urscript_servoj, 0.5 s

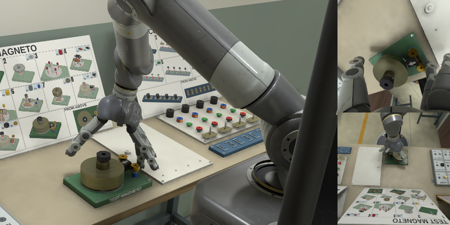R joints -43 50 -57 116 55 60 54, 572 14 63, 11 13 -99, -59 -79 -17, 152, tips 0 -93 176, 30 125 157, 0 94 177, -30 124 157. Torso joints 788. Camera -413 870 778, 62 -67 -40, -70 -71 11
servoj([-0.7551, 0.8757, -0.9993, 2.0221, 0.9613, 1.0463, 0.9455])
rq_move(0)
set_thumb([0.000, -0.093, 0.176])
set_index([0.030, 0.125, 0.157])
set_middle([0.000, 0.094, 0.177])
set_ring([-0.030, 0.124, 0.157])
set_torso([0.788])

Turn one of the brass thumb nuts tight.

servoj([-0.8135, 0.8677, -1.0079, 2.0572, 0.9844, 1.0363, 0.9883])
set_thumb([0.000, -0.092, 0.176])
set_middle([0.000, 0.087, 0.180])
set_ring([-0.030, 0.124, 0.158])
